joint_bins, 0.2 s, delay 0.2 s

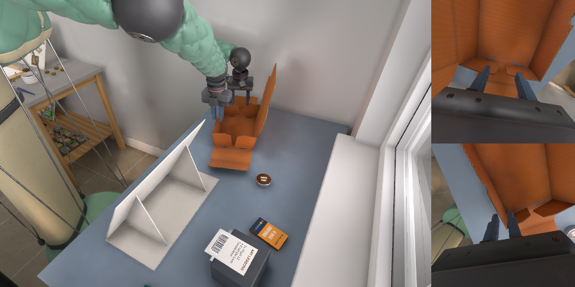R joints 79 15 -122 87 78 -55 13, 716 47 114, 1 0 -100, 91 -41 0, 19. L joints 42 30 -60 77 49 -81 -66, 827 205 86, 3 0 -100, -97 25 -3, 55. Torso joints 926. Base. Camera 695 -821 700, 1 77 -64, 100 -4 -4

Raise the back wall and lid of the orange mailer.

129 132 128 129 129 128 153 32 128 128 128 129 128 128 128 129 127 128 128 128
